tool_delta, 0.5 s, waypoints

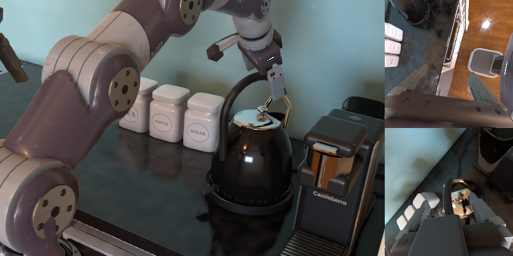R 177 379 1040, 29 83 48, 47 31 -83, 94. L -320 360 844, 42 90 11, -42 30 -86, 94. Camera 661, 2 44 90, 100 -6 0

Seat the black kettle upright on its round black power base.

R487508423500500500500 L500501499500500500500
